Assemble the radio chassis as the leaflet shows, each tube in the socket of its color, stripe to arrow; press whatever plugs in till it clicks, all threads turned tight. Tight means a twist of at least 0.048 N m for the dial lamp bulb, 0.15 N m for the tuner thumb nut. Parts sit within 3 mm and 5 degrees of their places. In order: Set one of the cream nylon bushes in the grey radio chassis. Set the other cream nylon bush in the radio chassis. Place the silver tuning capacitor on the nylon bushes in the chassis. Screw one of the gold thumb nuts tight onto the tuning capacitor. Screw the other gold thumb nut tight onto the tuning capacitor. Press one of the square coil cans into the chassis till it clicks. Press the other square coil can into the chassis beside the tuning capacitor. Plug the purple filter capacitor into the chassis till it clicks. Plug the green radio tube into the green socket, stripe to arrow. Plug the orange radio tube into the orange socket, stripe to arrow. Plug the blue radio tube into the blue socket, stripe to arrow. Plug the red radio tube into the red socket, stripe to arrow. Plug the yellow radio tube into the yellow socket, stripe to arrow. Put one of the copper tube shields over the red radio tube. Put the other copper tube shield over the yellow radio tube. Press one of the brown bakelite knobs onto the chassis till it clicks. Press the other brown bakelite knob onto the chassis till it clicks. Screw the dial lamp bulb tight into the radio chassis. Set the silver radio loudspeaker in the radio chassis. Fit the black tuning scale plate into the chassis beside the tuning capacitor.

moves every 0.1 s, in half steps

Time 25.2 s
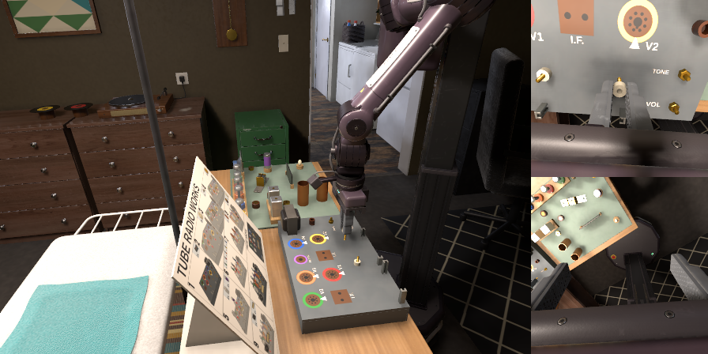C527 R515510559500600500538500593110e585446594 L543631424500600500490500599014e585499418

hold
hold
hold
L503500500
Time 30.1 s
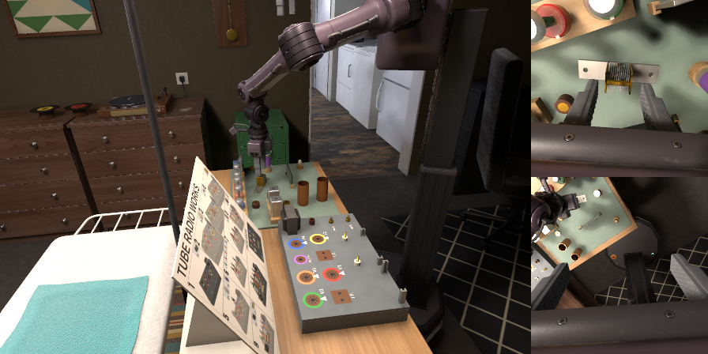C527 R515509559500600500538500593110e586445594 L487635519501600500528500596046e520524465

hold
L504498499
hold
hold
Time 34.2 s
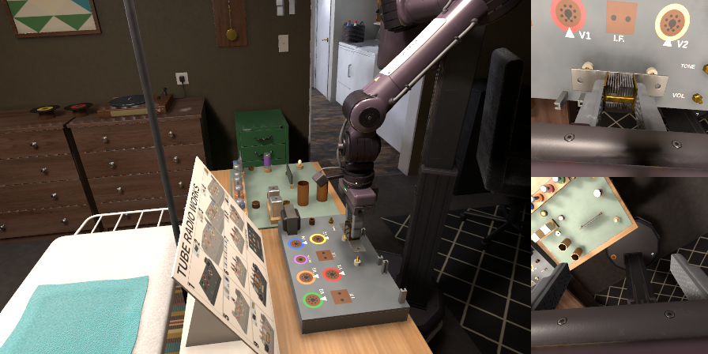C527 R515510559500600500538500593110e585446594 L544624412500600499490501599031e596499418

hold
hold
L503498500
hold
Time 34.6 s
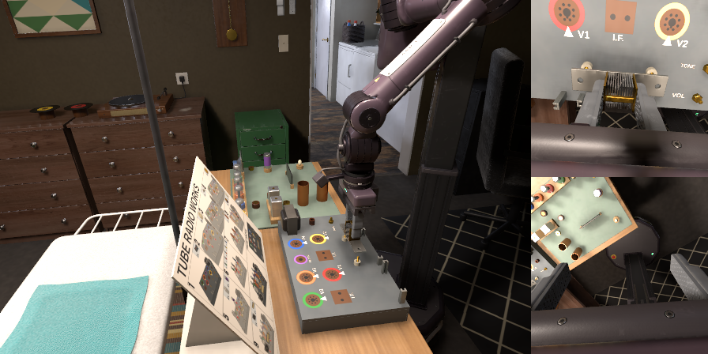C527 R515509559500600500538500593110e586446594 L544624413500600500490500599031e595500418

hold
L501506502
L503514500
L503516500
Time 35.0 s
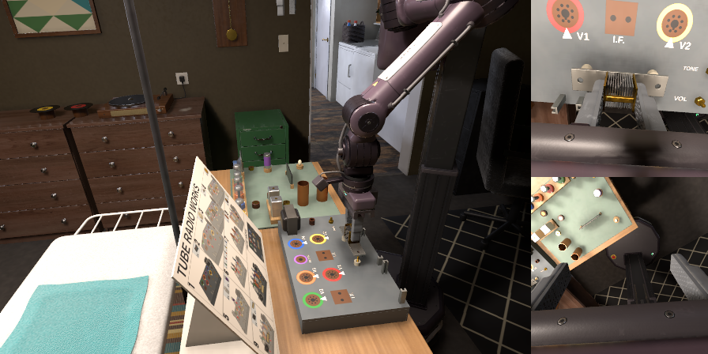C527 R515509559500600500538500593110e585446594 L544627412500600500490500599031e594500418

L504514502
L504512502
L503508500
hold
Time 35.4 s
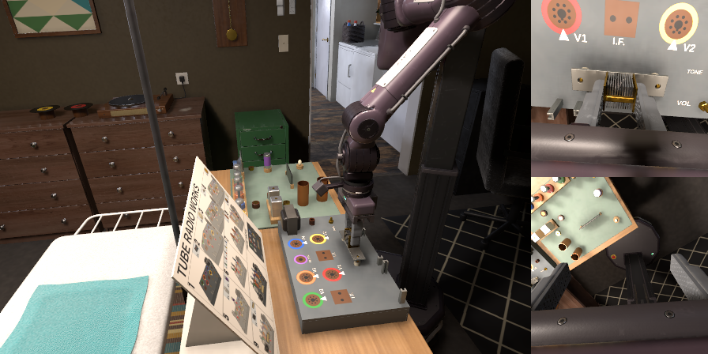C527 R515509559500600500538500593110e586446594 L544629412500600500490500599031e592502418

hold
L504498502
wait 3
L501510502
L501520502
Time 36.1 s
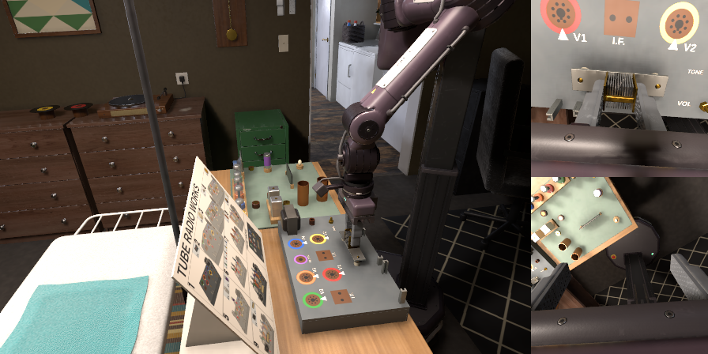C527 R515509559500600500538500593110e585446594 L544630413500600500490500599031e591502418

L501514502
hold
hold
L503502500501500502511
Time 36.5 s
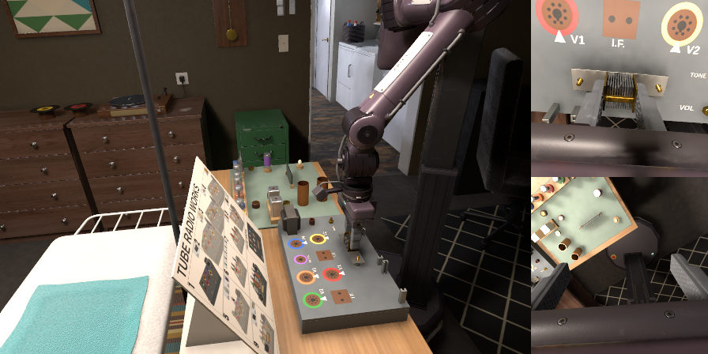C527 R515509559500600500538500593110e585446594 L544632413500600500490500599031e589503418

hold
hold
hold
hold
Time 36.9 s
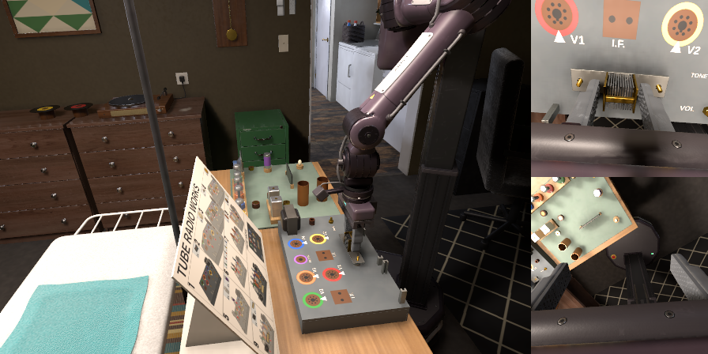C527 R515510559500600500538500593110e585446594 L544633412500600500490500599042e589503418

hold
L505484504
L505464504
L502446503500500500491e527486503
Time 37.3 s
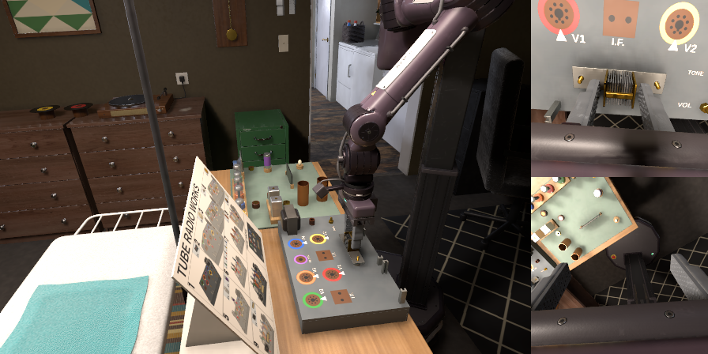C527 R515509559500600500538500593110e586446594 L544629413500600500490500599042e592501418

L502434503e538482505
L494438516
L482454540
L464470567
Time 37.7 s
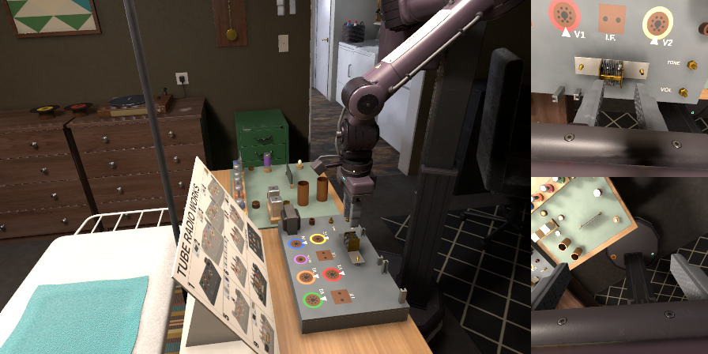C527 R516509559500600500538500593110e585445594 L542617417500600500490500599033e598498419

L454484591
L447496604
L446502607
L447506609e418530499
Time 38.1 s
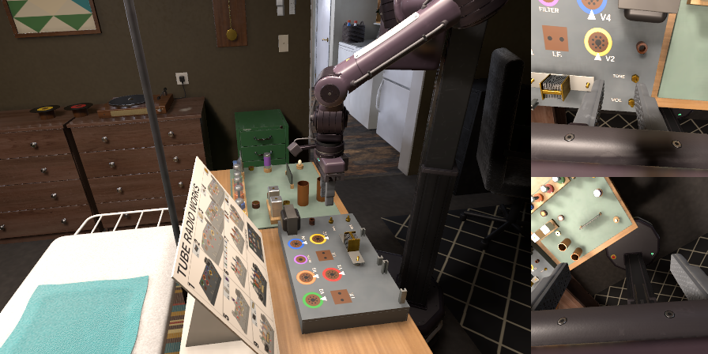C527 R515510559500600500538500593110e585445594 L530615438500600500490500599033e586501418

L449508608e409532506
L451510606
L448516606
L448528603
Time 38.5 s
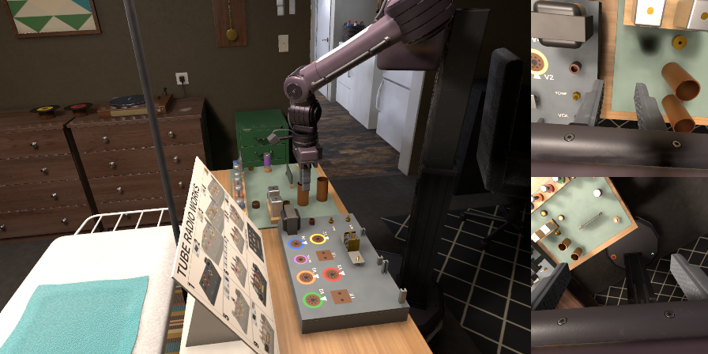C527 R515509559500600500538500593110e586446594 L518618462500600500490500599033e564507421

L452544598
L461558584
L474572563
L485572538e435530554
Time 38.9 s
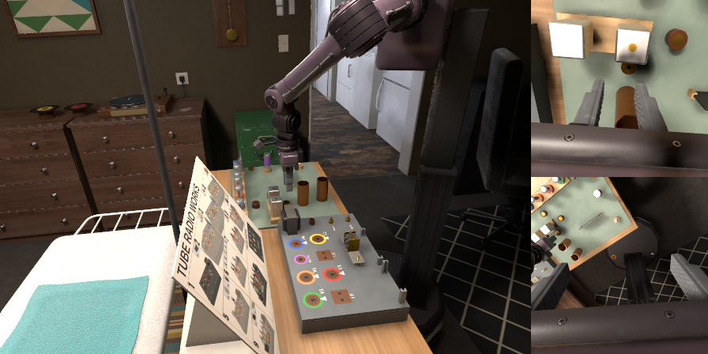C527 R515510559500600500538500593110e586446594 L509631480500600500489500599033e542514433

L496556515
L501532504
L504512499
hold
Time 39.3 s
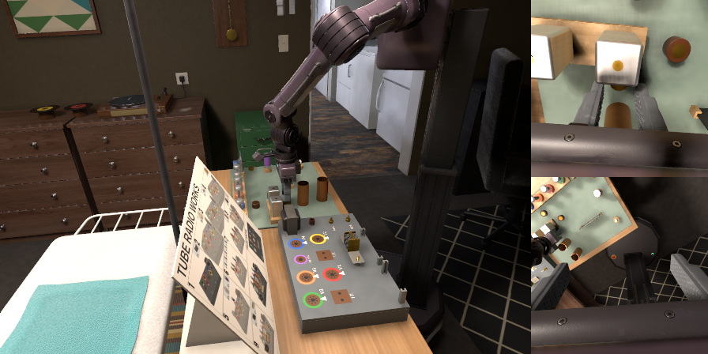C527 R515509559500600500538500593110e586445594 L508640482500600500490500599033e537517438

hold
hold
L502514503
L504528502
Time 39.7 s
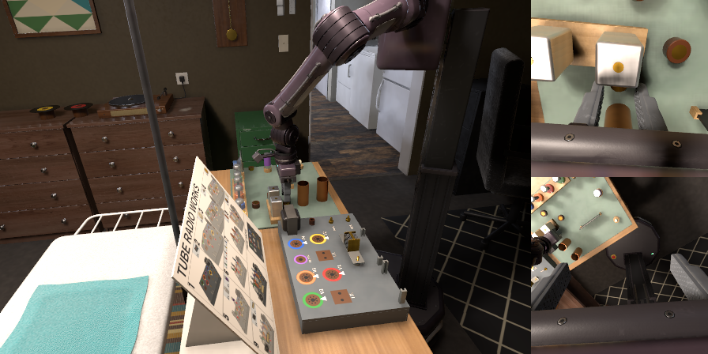C527 R515509559500600500538500593110e586445594 L508641482500600500490500599033e536518438

L506526501
L503518500500500500467
L503508500
hold
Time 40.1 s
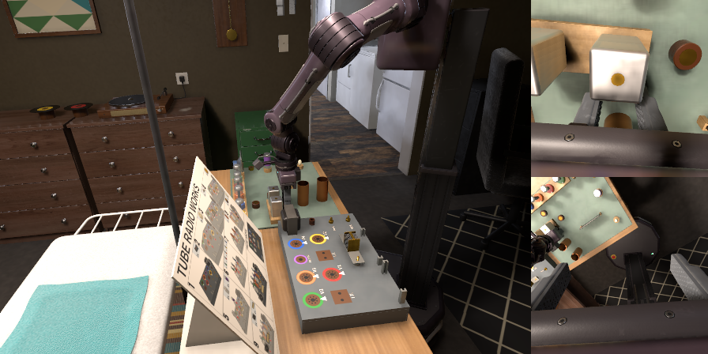C527 R515509559500600500538500593110e586445594 L508646482500600500490500599027e535520440

hold
hold
hold
L501494502
L501474502
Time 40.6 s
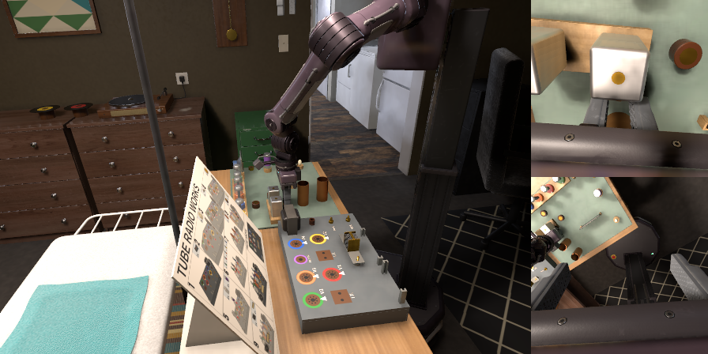C527 R515509559500600500538500593110e586445594 L508646482500600500490500599020e535520440

L503448500
L509422491498498501500
L514406478
L526416450500494500500
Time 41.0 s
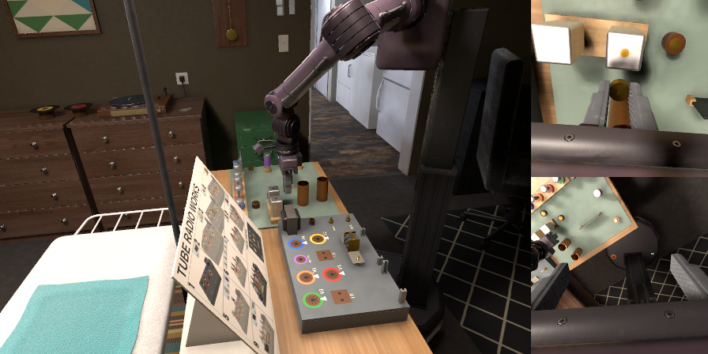C527 R515509559500600500538500593110e586445594 L509630480499600500489500599020e543513432

L539440421500488497500
L550466398500482500500
L554486386500478500500
L559494382500476500500e602480467
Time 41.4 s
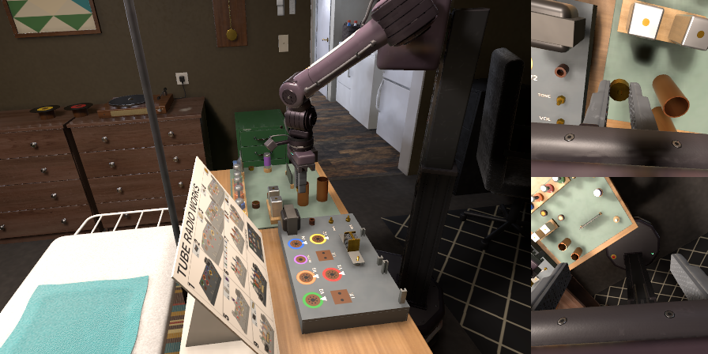C527 R515509559500600500538500593110e586445594 L519622459500600500476500597020e565506421

L557496383500476500500e597484478
L555496385500474500500e587486487
L556496382497474500500
L557498383497474500500
